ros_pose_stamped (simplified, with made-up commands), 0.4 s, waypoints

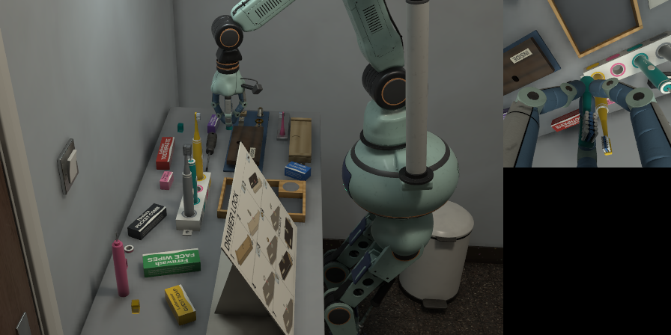R 411 107 237, 0 0 -100, 83 56 -1, 6, tips 0 -11 146, 10 5 146, -9 5 146. Base. Camera 226 1716 1099, 6 -84 -53, -100 -8 0
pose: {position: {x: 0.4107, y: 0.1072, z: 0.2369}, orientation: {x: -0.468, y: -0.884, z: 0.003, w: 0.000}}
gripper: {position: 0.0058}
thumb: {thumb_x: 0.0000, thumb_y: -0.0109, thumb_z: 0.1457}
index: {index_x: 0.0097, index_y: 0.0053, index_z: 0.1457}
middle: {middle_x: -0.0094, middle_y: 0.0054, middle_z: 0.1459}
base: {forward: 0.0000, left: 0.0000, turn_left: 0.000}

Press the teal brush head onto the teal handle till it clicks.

pose: {position: {x: 0.4797, y: 0.1955, z: 0.2458}, orientation: {x: -0.189, y: -0.982, z: 0.000, w: 0.003}}
gripper: {position: 0.0000}
thumb: {thumb_x: 0.0000, thumb_y: 0.0000, thumb_z: 0.1397}
index: {index_x: -0.0052, index_y: -0.0026, index_z: 0.1359}
middle: {middle_x: 0.0056, middle_y: -0.0030, middle_z: 0.1359}
base: {forward: 0.0003, left: 0.0002, turn_left: 0.001}
